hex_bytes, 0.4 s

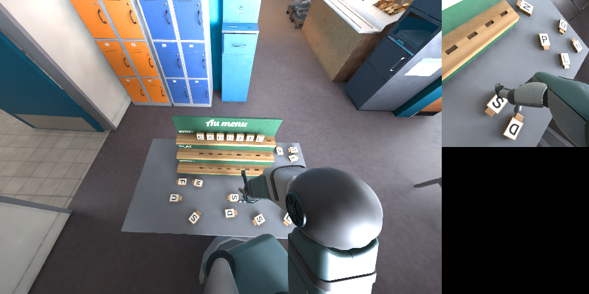R 93 775 175, -60 80 1, 80 60 -2, 0, tips 64 51 108, 21 42 63, 5 41 112. Base. Head 70 58. Camera 828, 0 84 54, 100 0 0

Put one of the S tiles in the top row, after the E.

8157B39B07FA7EF7E8FFF800800800800800800800800800800800800800800
